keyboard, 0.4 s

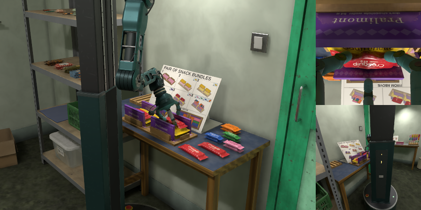R 77 643 1566, 36 88 31, -24 -24 94, 66, tips 0 -42 153, 36 21 153, -35 20 153. Base. Camera 730, 0 34 94, 100 -1 0

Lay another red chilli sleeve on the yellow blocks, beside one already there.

> a1 r6 j1 z7 thumb 0 -1 0 index 2 2 0
